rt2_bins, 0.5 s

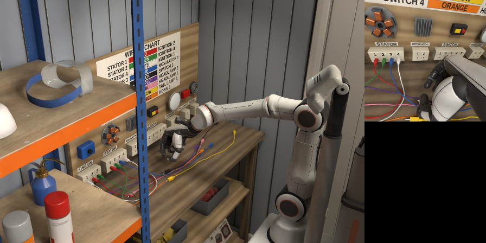R 612 53 73, 15 40 -91, 88 -47 -6, 5, tips 24 48 154, 26 86 156, 8 62 106, -14 57 94, -30 56 84. Base. Camera -291 1284 1011, 50 -74 -45, -83 -56 1

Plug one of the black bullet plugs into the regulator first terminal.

0 117 104 107 125 118 169 247 128 128 128 128 128 128 128 129 128 128 128 128 128 128 128 128 128 128
